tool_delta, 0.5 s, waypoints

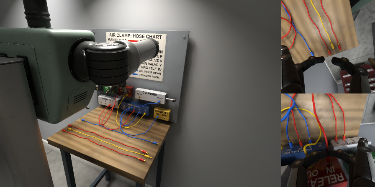R -147 434 1043, -12 98 14, -91 -17 39, 0, tips 0 -11 129, 23 87 142, 0 7 131, -23 78 145. L -418 477 845, 2 100 3, -79 4 -61, 16, tips 0 18 129, 23 -102 130, 0 -16 131, -23 -100 131. Base. Camera 604, 1 37 93, 100 -3 0

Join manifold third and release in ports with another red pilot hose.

R475500490500498500501t500522484i500502498m500467470r500501500 L500499500500500500499t500500500i500499499m500500500r500497497 B500500500
